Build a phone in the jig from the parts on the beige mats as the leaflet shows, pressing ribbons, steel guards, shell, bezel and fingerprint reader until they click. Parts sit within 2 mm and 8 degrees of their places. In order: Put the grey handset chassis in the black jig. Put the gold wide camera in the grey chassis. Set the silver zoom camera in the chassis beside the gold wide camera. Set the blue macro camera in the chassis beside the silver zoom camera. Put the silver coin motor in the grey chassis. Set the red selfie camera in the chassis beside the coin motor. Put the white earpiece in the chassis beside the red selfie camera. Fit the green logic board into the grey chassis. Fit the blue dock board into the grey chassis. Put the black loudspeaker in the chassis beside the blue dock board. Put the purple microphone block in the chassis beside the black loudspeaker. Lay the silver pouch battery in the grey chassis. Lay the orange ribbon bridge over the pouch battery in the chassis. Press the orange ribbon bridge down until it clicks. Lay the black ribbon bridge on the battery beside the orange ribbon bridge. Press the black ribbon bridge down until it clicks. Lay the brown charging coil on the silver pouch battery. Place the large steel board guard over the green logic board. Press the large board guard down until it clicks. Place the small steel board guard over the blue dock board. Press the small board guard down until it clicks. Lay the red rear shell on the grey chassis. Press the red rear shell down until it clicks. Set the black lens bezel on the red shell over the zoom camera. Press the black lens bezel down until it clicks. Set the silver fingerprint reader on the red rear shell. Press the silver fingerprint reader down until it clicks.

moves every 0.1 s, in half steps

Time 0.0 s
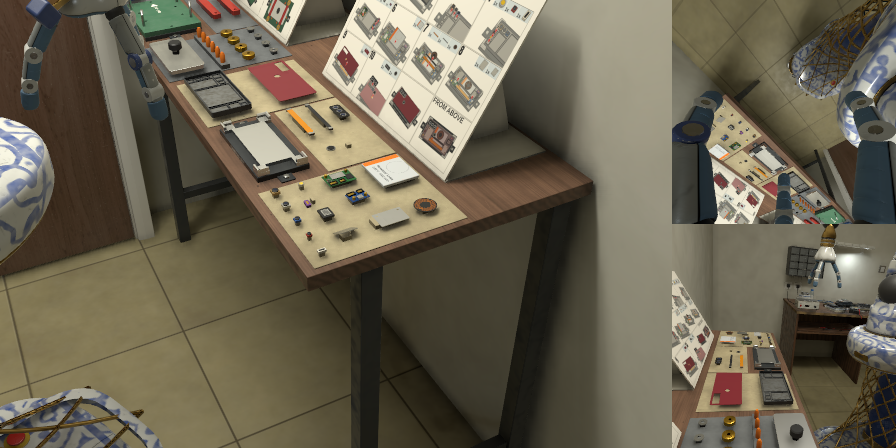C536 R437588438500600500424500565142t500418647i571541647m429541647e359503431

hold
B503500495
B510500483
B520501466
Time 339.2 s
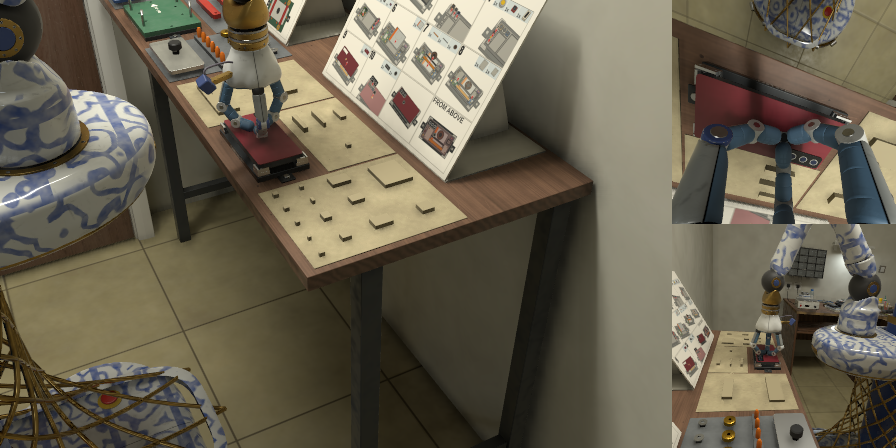C536 R466649518501600499472501596009t500488632i511506632m489506632e435514498

Rt500501499i498499498m503499498
Rt500501500i499500500m501500500
Rt500499500i501500500m499500500
Rt500498500i502501500m498501500
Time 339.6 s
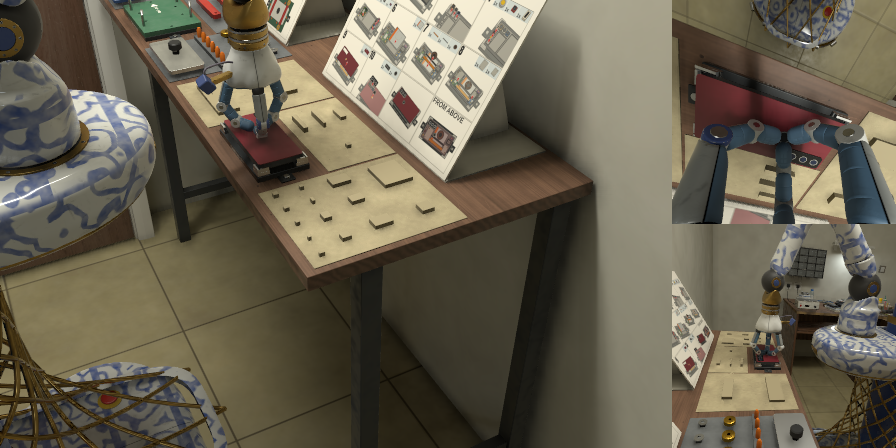C536 R466649518501600499472501596009t500487632i511507633m489506632e435514498

Rt500497500i503501500m497501500
Rt500496500i503502500m497502500
hold
Ri502501500m498502500
Rm499501500
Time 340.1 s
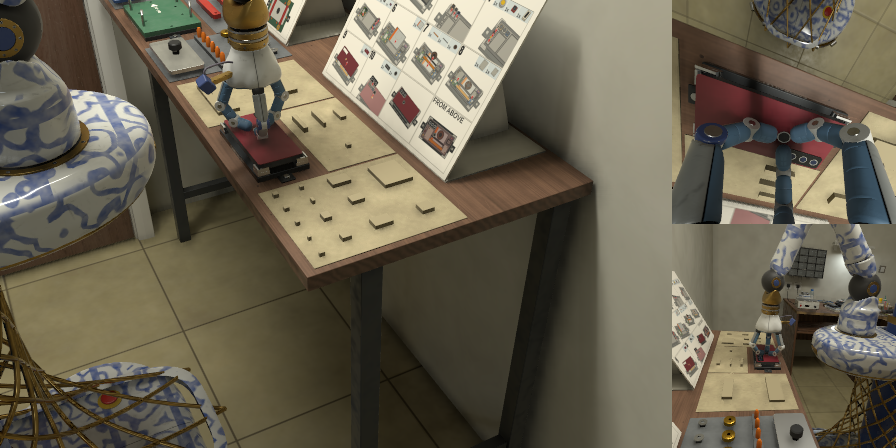C536 R466649518501600499472501596018t500483632i515508632m485508632e435514498

hold
hold
R500494500
R500490500t500503500i498499500m502499500
R500492500t500505500i496498500m504498500
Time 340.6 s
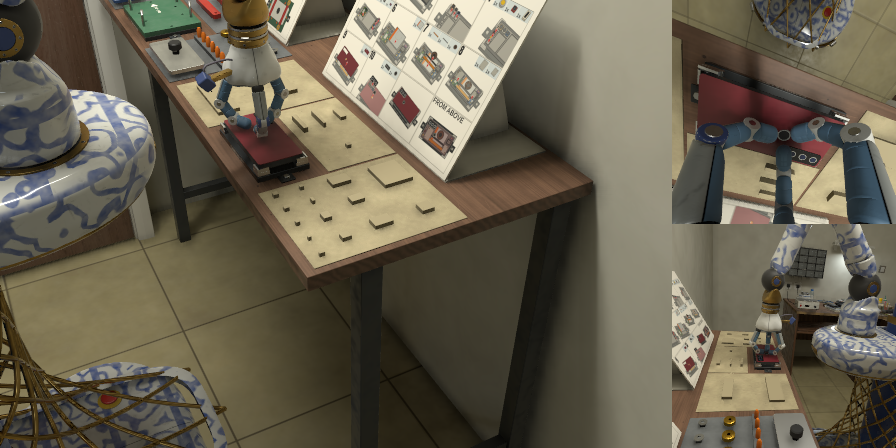C536 R466648518501600499472501596018t500483632i515508632m485508632e434513497

R500496500i496498500m504498500
Rt500504500i496498500m504498500
Rt500504500i496498500m504498500
Rt500504500i496497500m504498500
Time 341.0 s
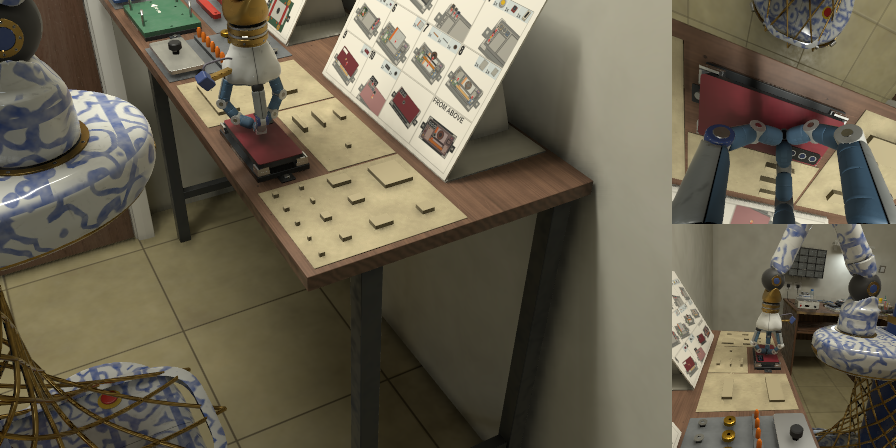C536 R466647518501600499472501596005t500490632i510506633m491505633e434513497

Rt500504500i496497500m504498500
Rt500504500i496497500m504497500
Ri498499500m502499500
Rt500502498i496498497m504498497
Rt500503498
Rm504497497
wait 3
R500504500
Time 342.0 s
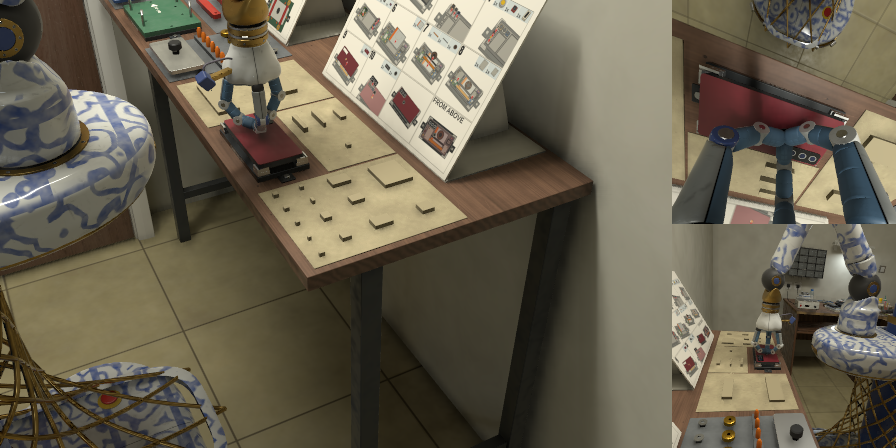C536 R466647518501600499472501596000t500493632i507504633m493504633e434513497

R500508500
R500508500
R500508500
R500510500i496498498
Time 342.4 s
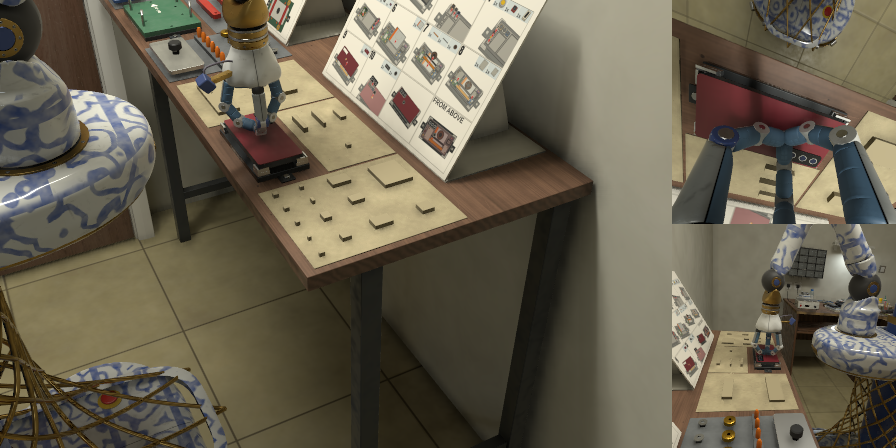C536 R466648518501600499472501596000t500493632i507504633m493504633e435514498

R498514499i495497497m505497497
R499516497t500505497i492496495m507496495
R499520497i491496495m508495495
hold
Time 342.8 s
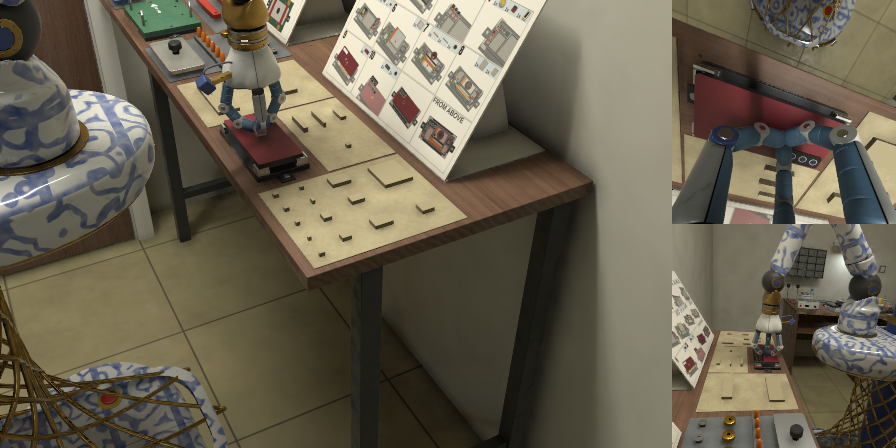C536 R466649519501600499472501596000t500494631i507503632m493504632e435514498

Rt500505498
hold
hold
R499506497
R499496497
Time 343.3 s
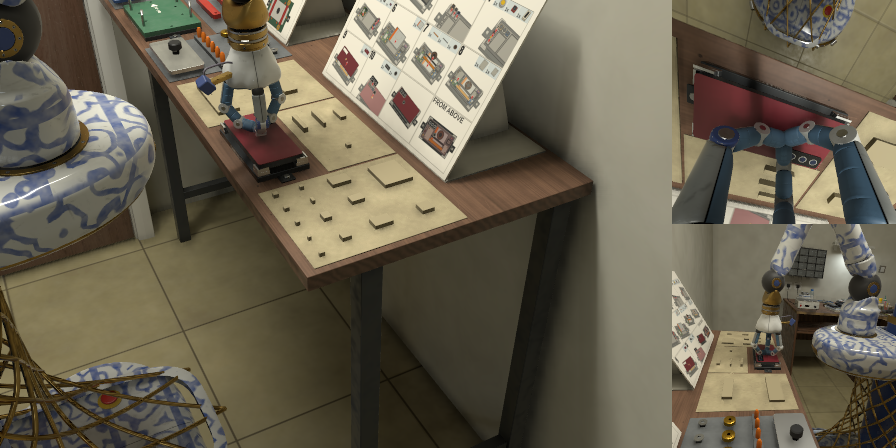C536 R466649519501600499472501596000t500494632i507503632m493504632e435514498

R499488497
R499484497
R500486500
hold
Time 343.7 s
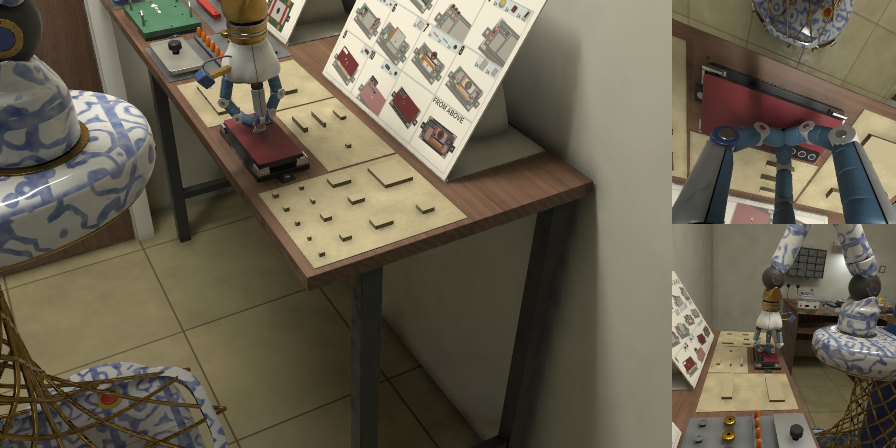C536 R466646518501600499472501596000t500494632i507503633m493504633e433513497

hold
hold
R500496500
R500492500t500502499i496498498m504498498
R500486500
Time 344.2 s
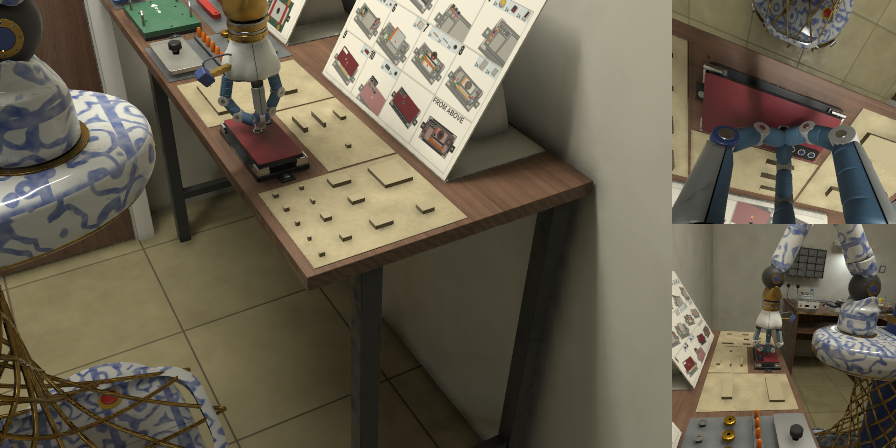C536 R466646518501600499472501596000t500493632i507503633m493504633e433512496

R500480500t500501499i497499498m503498498
R500474500t500496499i501502498m498501498
R499470497t500486501i510507499m490506499
R499466497t500481502i516510500m484509500
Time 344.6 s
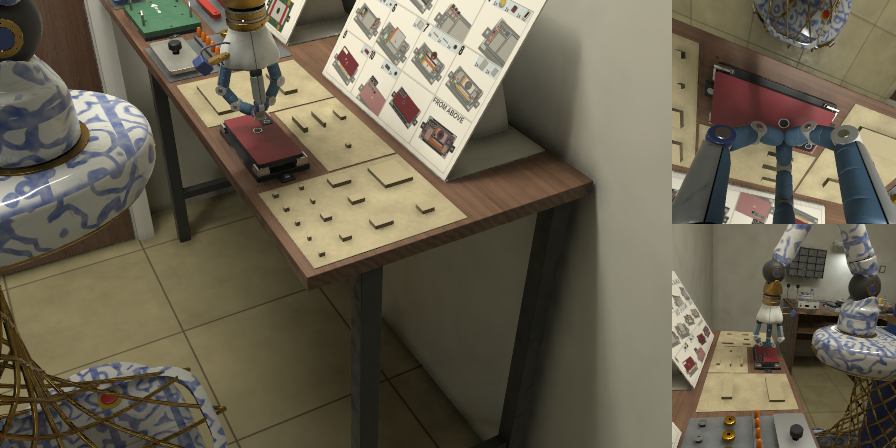C536 R466640518501600499472501596006t500488633i509506632m491505632e429510494

R494464498t500485501
R491464496t500492499
R488464493m496502500
R484466491
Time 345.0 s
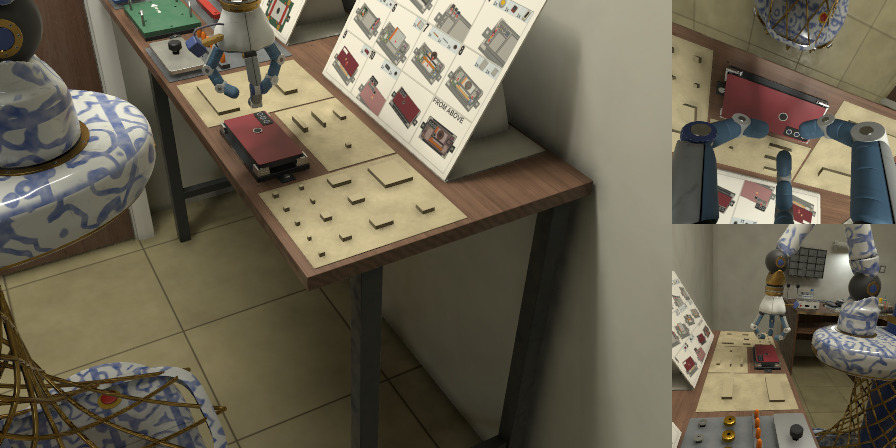C536 R465633517501600499472501596037t500473633i523514633m477513633e423506490

R482470490
R477478488
R473488487
R473496487
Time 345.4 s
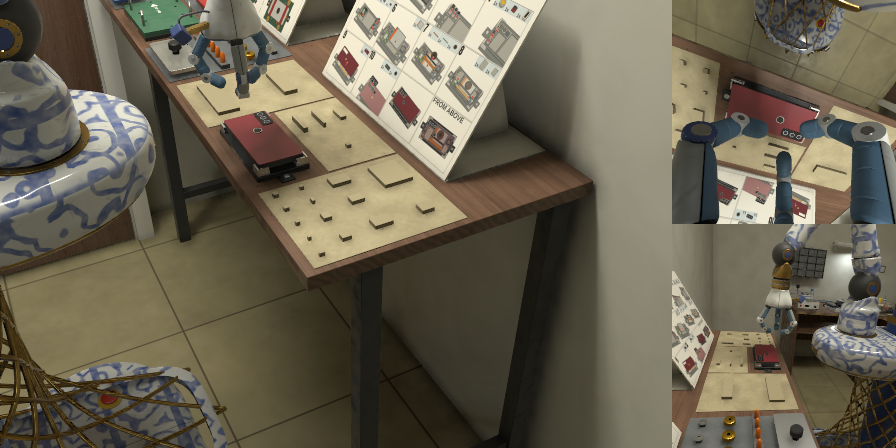C536 R460628515501600499472501596038t500472633i523514633m477513633e416503486

R479502489
R485506494
R491506496
R496504498
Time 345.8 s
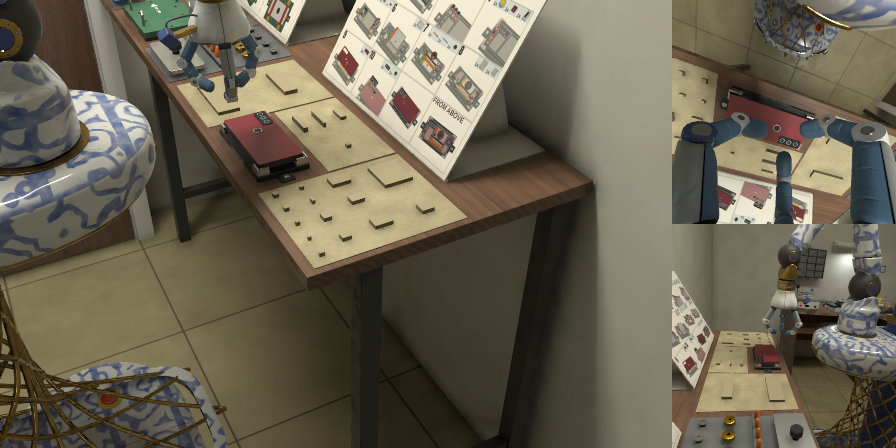C536 R456629513501600499472501596038t500472633i523514633m477513633e414503485

hold
hold
hold
hold
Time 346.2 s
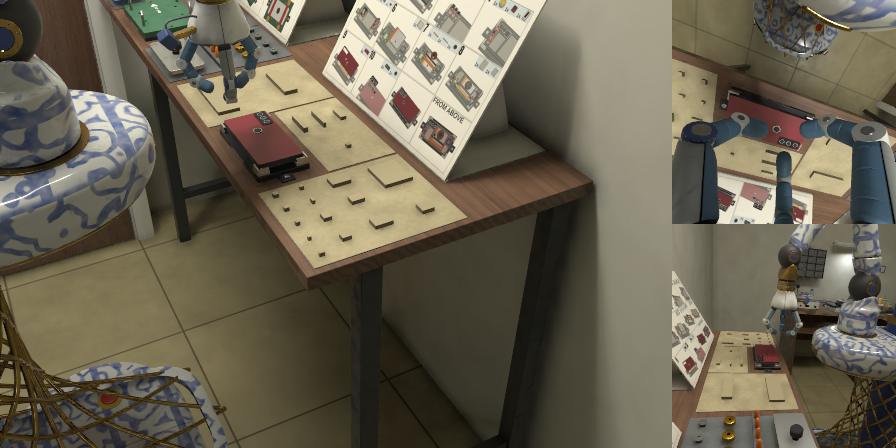C536 R456629513501600499472501596038t500472633i523514633m477513633e414503485

hold
hold
hold
hold
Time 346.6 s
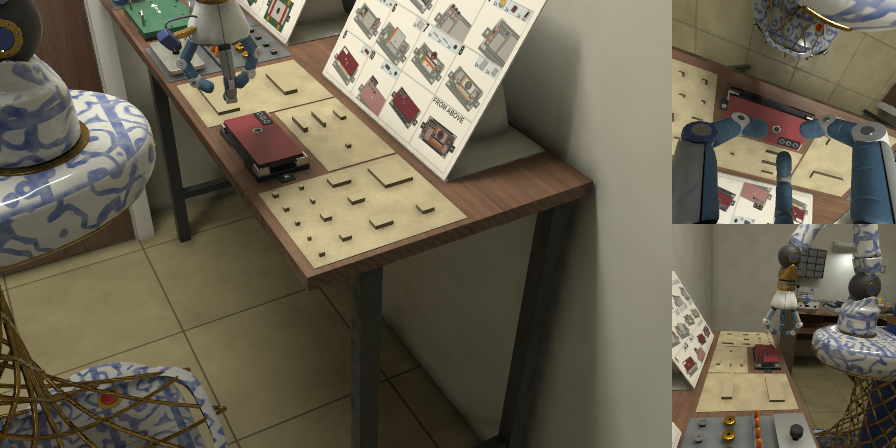C536 R456629513501600499472501596038t500472633i523514633m477513633e414503485

done
